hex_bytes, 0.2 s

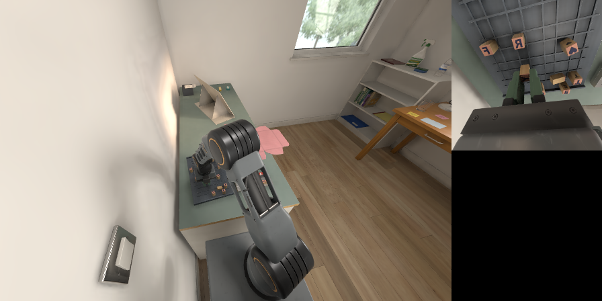R -103 690 439, 0 100 0, 96 0 28, 14. Base. Head -11 46. Camera 746, 0 72 70, 100 0 0

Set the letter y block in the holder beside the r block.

7E183973C80080488EE79800800800800800
